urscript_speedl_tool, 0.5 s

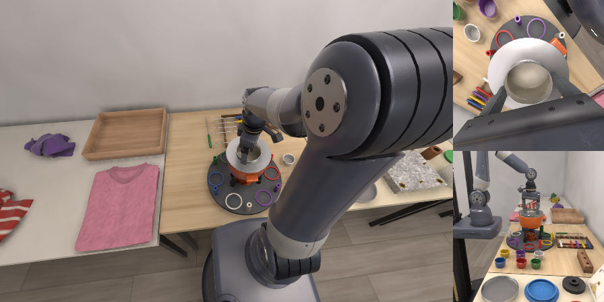R 82 538 388, 0 100 0, -39 0 -92, 95. Base. Head -7 54. Camera 764, 0 81 58, 100 0 0

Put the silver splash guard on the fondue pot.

speedl(in_tool([-0.002, -0.001, 0.002, 0.00, 0.00, 0.00]), a=5)
rq_move(65)
set_base([0.000, 0.000, 0.000])
set_head([0.00, 0.00])
